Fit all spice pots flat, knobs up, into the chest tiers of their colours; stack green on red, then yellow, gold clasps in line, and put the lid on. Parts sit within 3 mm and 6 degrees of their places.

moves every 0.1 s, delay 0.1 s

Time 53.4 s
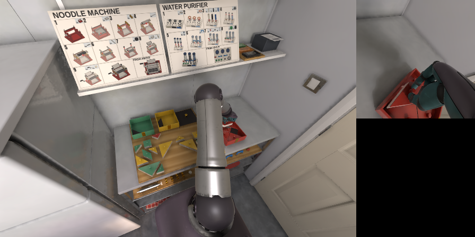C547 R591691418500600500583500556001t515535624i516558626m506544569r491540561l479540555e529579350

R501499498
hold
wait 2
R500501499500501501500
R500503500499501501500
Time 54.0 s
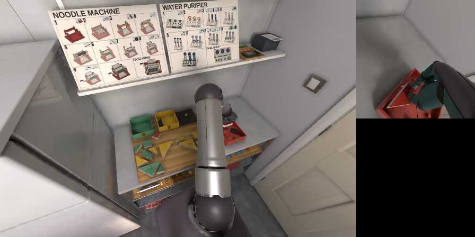C547 R591691418500600500583500556001t515535624i516558626m506544569r491540561l479540555e529579350

R500507500
R499511500
R499515500
R499518500
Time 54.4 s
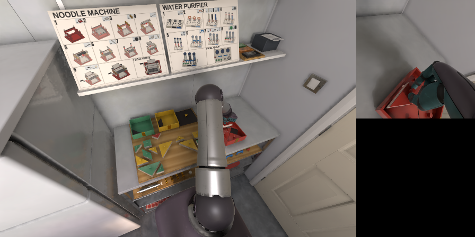C547 R591693418499600499583501556001t515535624i516558626m506544569r491540561l479540555e530581351

R499518500
R499517500
R500511500
R500505499
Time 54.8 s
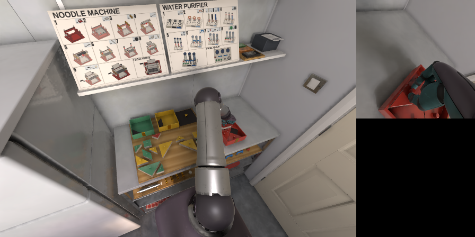C547 R591699418499600499583501556001t515535624i516558626m506544569r491540561l479540555e529585353

hold
hold
hold
hold
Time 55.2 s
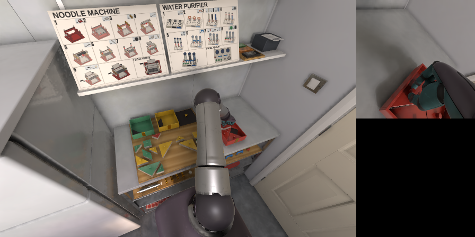C547 R591701418499600499583501556001t515535624i516558626m506544569r491540561l479540555e529587353

R500505499
R500510498
R500512498
R500509499
